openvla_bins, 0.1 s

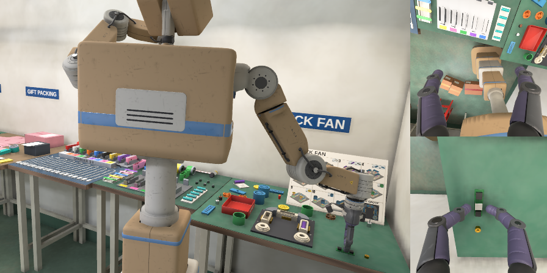R 506 389 996, -7 98 19, 41 -14 90, 26, tips 0 -22 146, 0 21 147. L -184 -143 1248, -7 98 18, 99 9 -14, 126, tips 0 75 146, 0 -74 147. Base. Camera 558, 7 -98 -18

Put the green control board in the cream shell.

128 128 128 128 128 128 52 128 128 128 128 128 128 128 128 128 128 128 128 255 128 128 128 128 128 128 128 128 128
